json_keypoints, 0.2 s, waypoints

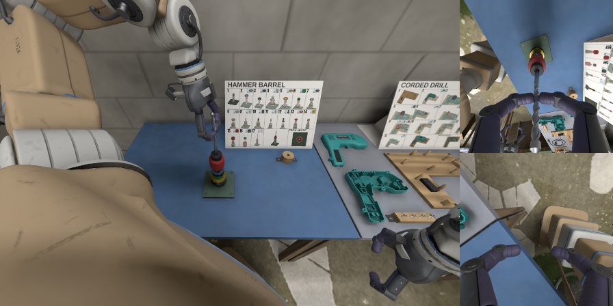R 342 -158 100, 0 0 -100, -99 -12 0, 46, tips 0 -32 130, 0 31 131. L 284 301 266, 9 -23 -97, 89 46 -2, 4, tips 0 11 129, 0 -10 130. Base. Head 43 48. Camera 77 55 543, 49 46 -74, 68 -74 0
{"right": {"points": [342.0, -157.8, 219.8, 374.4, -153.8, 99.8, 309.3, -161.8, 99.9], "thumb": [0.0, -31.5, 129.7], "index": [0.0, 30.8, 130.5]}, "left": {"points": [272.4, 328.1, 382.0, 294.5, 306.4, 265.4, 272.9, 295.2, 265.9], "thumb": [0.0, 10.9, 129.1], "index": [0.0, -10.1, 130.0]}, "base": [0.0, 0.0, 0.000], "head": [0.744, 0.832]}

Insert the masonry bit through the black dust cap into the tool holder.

{"right": {"points": [342.1, -157.5, 219.8, 374.4, -153.4, 99.7, 309.3, -161.4, 99.8], "thumb": [0.0, -31.4, 129.8], "index": [0.0, 30.9, 130.4]}, "left": {"points": [272.4, 328.2, 357.3, 292.5, 305.4, 240.8, 274.7, 296.2, 241.3], "thumb": [0.0, 3.4, 124.3], "index": [0.0, 3.3, 122.2]}, "head": [0.742, 0.833]}
